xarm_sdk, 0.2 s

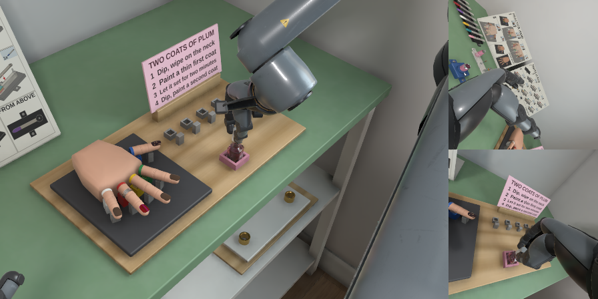R 413 -359 85, 4 -2 -100, 70 -71 4, 8, tips 17 34 123, 24 58 124, 6 59 125, -14 43 56. L 441 168 267, 48 -86 15, -86 -43 28, 96, tips 17 13 122, 29 -106 123, 6 -107 125, -18 -107 121. Base. Camera 133 280 702, 31 -65 -69, -87 -49 8
right.set_servo_cartesian([413.1, -359.4, 84.6, 177.8, -0.7, 44.4])
right.set_gripper_position(70)
right.move_thumb(17.2, 33.7, 123.5)
right.move_index(24.5, 57.8, 124.3)
right.move_middle(5.6, 58.6, 124.6)
right.move_ring(-13.6, 42.8, 55.8)
left.set_servo_cartesian([441.4, 168.1, 266.8, 62.3, -71.7, 55.7])
left.set_gripper_position(850)
left.move_thumb(16.8, 12.6, 122.0)
left.move_index(29.1, -106.0, 123.5)
left.move_middle(5.6, -106.9, 124.6)
left.move_ring(-18.0, -107.0, 121.0)
base.move(0.0, 0.0, 0.0)

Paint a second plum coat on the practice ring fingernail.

right.set_gripper_position(0)
right.move_thumb(19.2, 49.2, 118.5)
right.move_index(24.4, 50.9, 121.8)
right.move_middle(5.6, 50.6, 121.6)
right.move_ring(-13.6, 42.9, 55.8)
left.set_servo_cartesian([441.3, 168.1, 266.8, 62.2, -71.7, 55.7])
